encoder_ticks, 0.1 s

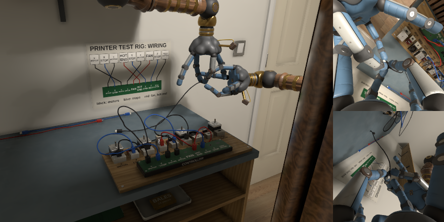R joints 91 41 -98 92 132 -64 -95, 622 -246 193, 33 95 0, 0 0 100, 24, tips 0 -22 179, 146 0 157, 0 22 179, -144 0 159. L joints -2 81 -93 79 81 -86 81, 627 -218 203, 0 0 -100, -100 1 0, 10, tips 0 14 178, 116 0 177, 0 -15 178, -116 0 177. Torso joints 484. Base. Camera -177 386 451, 82 -44 -37, -47 -88 1
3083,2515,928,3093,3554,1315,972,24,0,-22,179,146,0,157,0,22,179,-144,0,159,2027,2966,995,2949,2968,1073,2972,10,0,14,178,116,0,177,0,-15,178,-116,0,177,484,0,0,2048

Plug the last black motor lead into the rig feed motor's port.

3080,2512,925,3099,3550,1327,976,24,0,-21,178,146,0,157,0,23,178,-147,0,157,2026,2966,995,2949,2968,1073,2972,0,0,5,173,116,0,177,0,-2,170,-117,0,177,484,0,0,2048
